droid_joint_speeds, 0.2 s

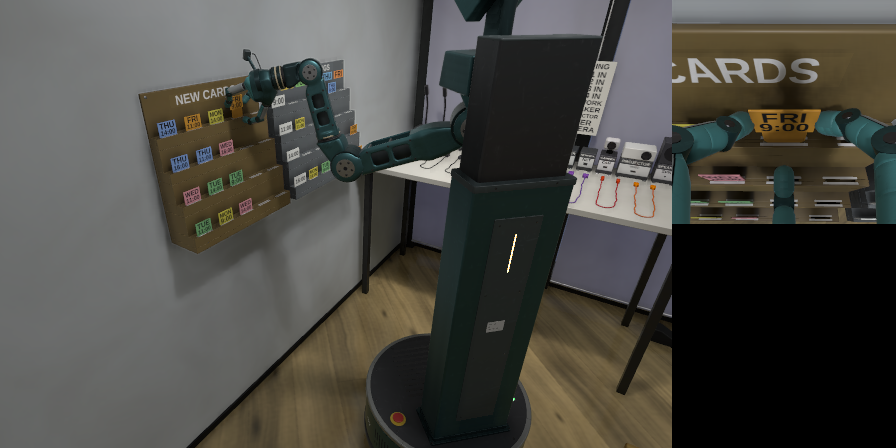R joints -66 62 102 14 -85 130, 353 579 1126, 57 59 -57, 42 -81 -41, 55, tips 0 -36 152, 32 19 152, -30 17 152. Torso joints 480. Base. Camera -864 528 1367, 87 -16 -46, -19 -98 -1

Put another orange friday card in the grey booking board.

[0.02, 0.22, -0.01, 0.02, -0.21, 0.05, 0.65, 0.000, 0.000, 0.000, 0.000, 0.000, 0.000, 0.000, 0.000, 0.000, 0.000, 0.000, 0.000, 0.00]
